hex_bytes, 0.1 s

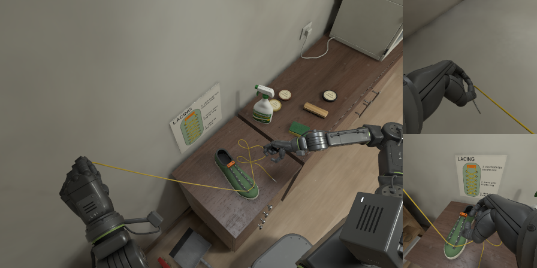R 173 1023 459, -52 74 -42, -65 -3 76, 6, tips 14 26 90, 15 53 92, 5 36 62, -8 34 55, -18 33 50. L -266 447 207, -43 36 82, 24 93 -28, 0, tips 15 -34 91, 16 -43 92, 6 -37 54, -9 -35 48, -18 -34 44. Base. Camera 1295, -9 86 50, 99 10 0

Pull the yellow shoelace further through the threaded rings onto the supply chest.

800800800800800800EB08008008008008008008008008008008008008008008008017FB7FA800800800FFF800800800800800800800800800800800800800800800800800800
